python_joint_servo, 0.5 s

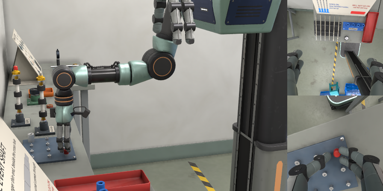R joints 9 0 82 0 -90 -75, 469 -238 892, 1 0 -100, 26 96 0, 16, tips 0 -17 145, 12 15 146, -12 16 147. L joints 13 121 139 -59 77 -48, 315 327 1339, 0 0 -100, 0 -100 0, 126, tips 0 75 145, 12 -74 147, -12 -74 147. Torso joints 916. Base. Camera 574 1058 1436, -26 -92 -28, -96 27 0
right.servo_j([0.156, 0.003, 1.427, 0.007, -1.572, -1.306])
right.gripper.move(0.016)
right.move_thumb(0.000, -0.017, 0.145)
right.move_index(0.012, 0.015, 0.146)
right.move_middle(-0.012, 0.016, 0.147)
left.servo_j([0.222, 2.111, 2.423, -1.036, 1.337, -0.845])
left.gripper.move(0.126)
left.move_thumb(0.000, 0.075, 0.145)
left.move_index(0.012, -0.074, 0.147)
left.move_middle(-0.012, -0.074, 0.147)
torso.move(0.916)
base.move(0.000, 0.000, 0.000)

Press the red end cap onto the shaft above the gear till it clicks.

right.servo_j([0.162, 0.003, 1.387, 0.006, -1.542, -1.306])
right.gripper.move(0.011)
right.move_thumb(0.000, -0.014, 0.145)
right.move_index(0.012, 0.013, 0.146)
right.move_middle(-0.012, 0.012, 0.147)
